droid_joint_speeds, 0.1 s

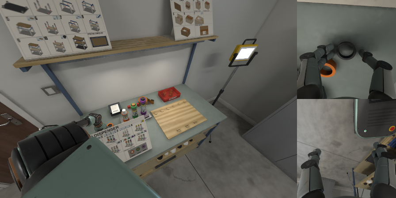R joints -25 3 45 1 -12 -87, 73 -277 641, 14 -4 -99, 5 100 -4, 126, tips 0 -75 146, 12 74 147, -12 74 147. L joints -23 54 67 65 -55 -52, 244 616 868, 0 0 -100, -87 50 0, 62, tips 0 40 146, 12 -39 147, -12 -39 147. Torso joints 933. Base. Head 35 43. Camera 118 49 1699, 60 42 -69, 57 -82 0

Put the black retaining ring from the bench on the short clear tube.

[0.00, 0.00, 0.01, 0.00, -0.01, 0.00, 0.00, 0.000, 0.000, 0.000, 0.000, 0.000, 0.000, 0.000, 0.000, 0.000, 0.00, -0.01, -0.01, 0.00, 0.01, -0.01, 0.51, 0.000, 0.000, 0.000, 0.000, 0.000, 0.000, 0.000, 0.000, 0.000, -0.001, 0.000, 0.000, 0.00, 0.00, 0.00]
